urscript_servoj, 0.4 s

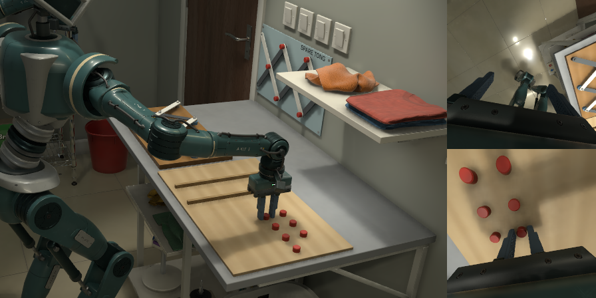R joints 116 104 -124 79 86 -80 92, 269 -664 23, 0 0 -100, -91 42 0, 25. L joints 121 81 -95 120 -72 110 -113, 330 358 253, 0 0 -100, 42 -91 0, 110. Torso joints 323. Base. Camera -916 -1443 862, 71 57 -42, 65 -76 7
servoj([2.0213, 1.8114, -2.1623, 1.3828, 1.4997, -1.4026, 1.6119]) # right
rq_move(197) # right
servoj([2.1203, 1.4103, -1.6548, 2.0935, -1.2559, 1.9186, -1.9694]) # left
rq_move(0) # left
set_torso([0.323])
set_base([0.000, 0.000, 0.0000])

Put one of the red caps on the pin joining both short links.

servoj([2.0210, 1.8142, -2.1375, 1.3892, 1.4933, -1.4265, 1.6140]) # right
rq_move(255) # right
